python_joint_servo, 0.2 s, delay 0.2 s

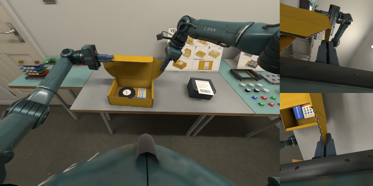R joints 103 19 -108 55 -55 76 -58, 602 -96 961, -1 32 -95, 100 -2 -1, 2. L joints 55 32 -28 60 131 -87 16, 567 167 1027, -3 -100 0, 2 0 100, 4. Torso joints 334. Base. Head 3 46. Camera 110 4 1263, 70 3 -72, 5 -100 0
right.servo_j([1.805, 0.335, -1.891, 0.967, -0.967, 1.331, -1.010])
right.gripper.move(0.002)
left.servo_j([0.953, 0.558, -0.491, 1.042, 2.295, -1.520, 0.275])
left.gripper.move(0.004)
torso.move(0.334)
base.move(0.000, 0.000, 0.000)
head.move(0.050, 0.798)

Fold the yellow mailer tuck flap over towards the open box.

right.servo_j([1.806, 0.332, -1.892, 0.962, -0.966, 1.335, -1.010])
right.gripper.move(0.000)
left.servo_j([0.953, 0.559, -0.490, 1.039, 2.302, -1.523, 0.306])
left.gripper.move(0.020)
head.move(0.049, 0.798)
